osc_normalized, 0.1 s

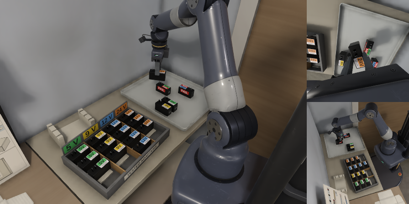R 450 -317 160, -1 -1 -100, 29 -96 0, 31. Base. Camera 52 535 705, 35 -71 -62, -89 -46 3

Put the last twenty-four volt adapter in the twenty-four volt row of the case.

[-0.075, 0.150, -0.002, 0.012, -0.003, 0.149, 0.60, 0.000, 0.000, 0.000]
